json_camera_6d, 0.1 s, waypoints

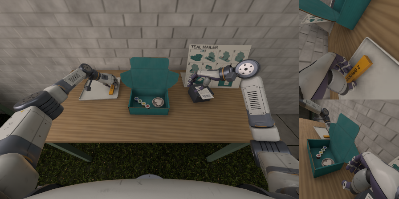R 231 -64 569, -33 61 72, -63 -71 32, 31, tips 15 24 124, 21 69 125, 4 70 125, -12 70 122, -27 72 110. L -287 -103 823, -2 27 96, -100 4 -3, 32, tips 15 -23 124, 21 -70 125, 4 -69 125, -12 -69 122, -28 -73 109. Base. Head 0 50. Camera 1366, 0 -64 -77
{"right": {"position": [0.231, -0.064, 0.569], "rotation": [-0.706, 0.347, -0.617, -0.629, -0.708, 0.321], "gripper": 0.031, "thumb": [0.015, 0.024, 0.124], "index": [0.021, 0.069, 0.125], "middle": [0.004, 0.070, 0.125], "ring": [-0.012, 0.070, 0.122], "little": [-0.027, 0.072, 0.110]}, "left": {"position": [-0.287, -0.103, 0.823], "rotation": [0.043, 0.961, -0.273, -0.999, 0.036, -0.029], "gripper": 0.032, "thumb": [0.015, -0.023, 0.124], "index": [0.021, -0.070, 0.125], "middle": [0.004, -0.069, 0.125], "ring": [-0.012, -0.069, 0.122], "little": [-0.028, -0.073, 0.109]}, "base": [0.000, 0.000, 0.000], "head": [0.001, 0.871]}

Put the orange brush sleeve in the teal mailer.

{"right": {"position": [0.231, -0.064, 0.570], "rotation": [-0.702, 0.352, -0.618, -0.635, -0.703, 0.320], "gripper": 0.031, "thumb": [0.015, 0.024, 0.124], "index": [0.021, 0.069, 0.125], "middle": [0.004, 0.070, 0.125], "ring": [-0.012, 0.070, 0.122], "little": [-0.027, 0.072, 0.110]}, "left": {"position": [-0.286, -0.104, 0.822], "rotation": [0.043, 0.961, -0.273, -0.999, 0.036, -0.030], "gripper": 0.025, "thumb": [0.015, -0.027, 0.124], "index": [0.021, -0.066, 0.125], "middle": [0.004, -0.064, 0.125], "ring": [-0.012, -0.065, 0.122], "little": [-0.027, -0.069, 0.109]}, "base": [0.000, 0.000, 0.000], "head": [0.005, 0.871]}
